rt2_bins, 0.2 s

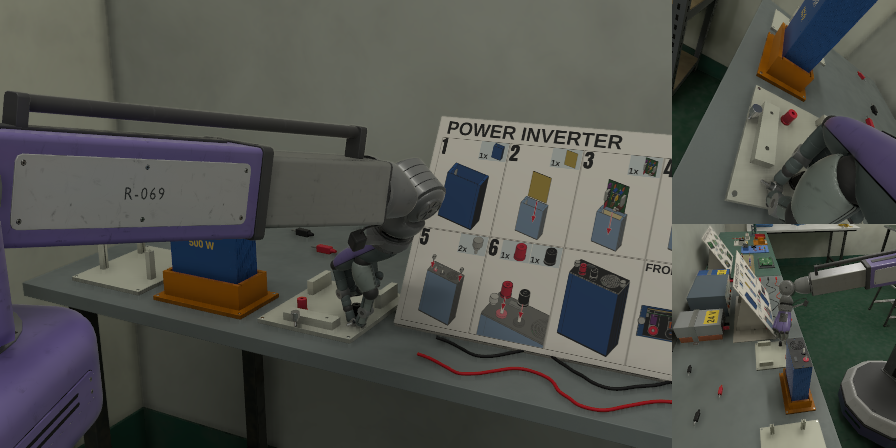R 670 -250 15, -3 -3 -100, 66 75 -5, 0, tips 15 38 121, 17 59 122, 7 32 73, -8 29 66, -17 30 58. Base. Camera -546 -453 535, 94 18 -29, 18 -98 -2

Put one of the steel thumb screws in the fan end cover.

0 126 129 128 128 128 101 254 128 125 130 127 131 129 128 128 128 128 128 128 128 128 128 128 128 128
